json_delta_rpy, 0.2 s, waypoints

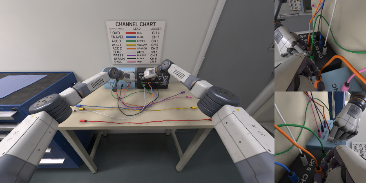R 823 -85 98, 70 3 -71, -5 100 0, 3, tips 21 34 106, 18 58 108, 7 45 63, -10 43 56, -21 42 50. L 811 51 94, 82 -2 -57, 3 100 0, 0, tips 19 -35 105, 19 -56 107, 7 -45 63, -11 -44 55, -22 -42 50. Base. Head 0 34. Camera 135 0 433, 83 0 -55, 0 -100 0

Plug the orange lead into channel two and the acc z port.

{"right": {"position": {"x": 3.6, "y": -0.8, "z": -3.2}, "rotation": {"roll": 0.1, "pitch": 0.8, "yaw": -0.3}, "grip": 0.00, "thumb": {"thumb_x": -1.2, "thumb_y": 18.3, "thumb_z": -11.0}, "index": {"index_x": 4.2, "index_y": -17.6, "index_z": -12.0}, "middle": {"middle_x": 0.0, "middle_y": 0.1, "middle_z": 0.3}, "ring": {"ring_x": -0.8, "ring_y": -0.4, "ring_z": 0.6}, "little": {"little_x": -0.1, "little_y": 0.1, "little_z": 0.4}}, "left": {"position": {"x": 6.3, "y": 1.9, "z": -1.3}, "rotation": {"roll": 0.0, "pitch": 0.1, "yaw": 0.2}, "thumb": {"thumb_x": 1.7, "thumb_y": -16.7, "thumb_z": -7.7}, "index": {"index_x": 3.9, "index_y": 17.3, "index_z": -11.0}, "middle": {"middle_x": 0.0, "middle_y": 0.0, "middle_z": -0.5}, "ring": {"ring_x": 0.2, "ring_y": 0.0, "ring_z": 0.1}, "little": {"little_x": 0.4, "little_y": 0.0, "little_z": -0.1}}, "base": {"forward": 0.0, "left": -0.2, "turn_left": 0.0}, "head": {"pan": 0.2, "tilt": 0.1}}
